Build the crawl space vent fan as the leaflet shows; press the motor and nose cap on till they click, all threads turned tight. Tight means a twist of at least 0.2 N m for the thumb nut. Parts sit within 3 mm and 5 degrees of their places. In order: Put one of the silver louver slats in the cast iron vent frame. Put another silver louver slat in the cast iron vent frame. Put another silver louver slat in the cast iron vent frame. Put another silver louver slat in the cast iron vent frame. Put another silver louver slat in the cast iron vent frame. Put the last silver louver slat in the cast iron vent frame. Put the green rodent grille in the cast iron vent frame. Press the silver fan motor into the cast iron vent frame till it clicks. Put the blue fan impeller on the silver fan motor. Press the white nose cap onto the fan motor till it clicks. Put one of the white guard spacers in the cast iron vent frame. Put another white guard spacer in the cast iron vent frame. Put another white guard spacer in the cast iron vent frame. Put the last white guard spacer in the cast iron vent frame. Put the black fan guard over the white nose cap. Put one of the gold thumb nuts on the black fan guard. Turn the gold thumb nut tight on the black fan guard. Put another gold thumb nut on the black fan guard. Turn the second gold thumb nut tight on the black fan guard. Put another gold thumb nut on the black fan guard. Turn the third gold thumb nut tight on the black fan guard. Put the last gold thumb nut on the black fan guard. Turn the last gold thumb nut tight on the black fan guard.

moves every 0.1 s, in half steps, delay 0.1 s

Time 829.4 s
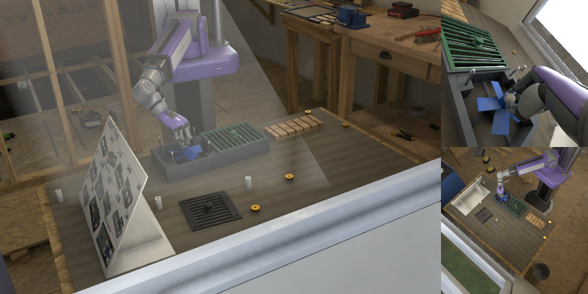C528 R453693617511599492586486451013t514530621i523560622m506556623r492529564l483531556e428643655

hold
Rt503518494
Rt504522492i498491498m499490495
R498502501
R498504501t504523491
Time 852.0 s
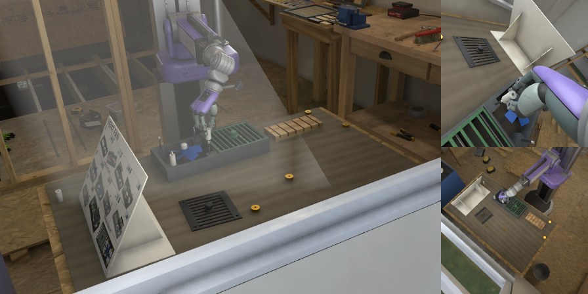C528 R475679611500600501430500429007t515535622i523562623m506553622r492529564l483531556e484628657

hold
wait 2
R499500503
R497504504496500502500
R497506504494500501500
R497508504
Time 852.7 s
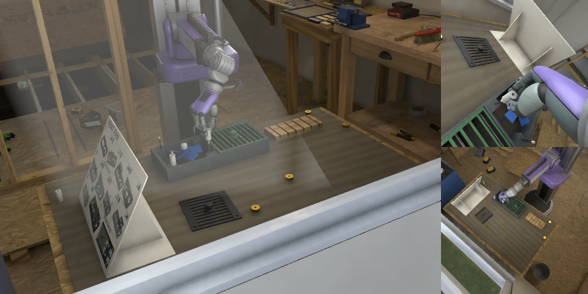C528 R475679611499600500430499429007t515535621i523562623m506553622r492529564l483531556e484628658

R499508503498500501500
R498508501
R498508501
R498508501
hold
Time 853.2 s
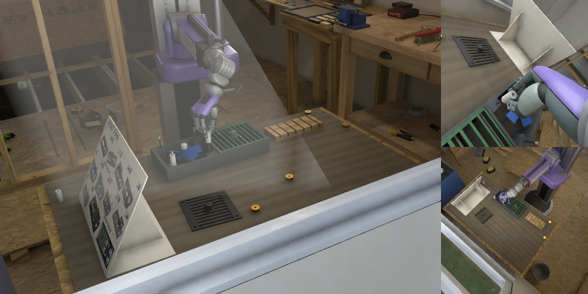C528 R475682611499600498430498429007t515535621i523562623m506553622r492529564l483531556e484631659

R498502501
hold
hold
hold
R498506501
R498516501
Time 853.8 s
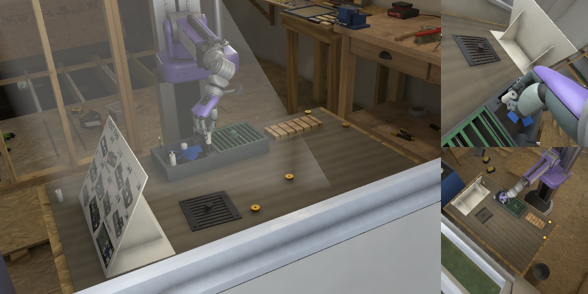C528 R475683611499600498430498429007t515535621i523562623m506553622r492529564l483531556e484632659

R498528501m500501500
R498534501
R498534501
R498528501
R498520501
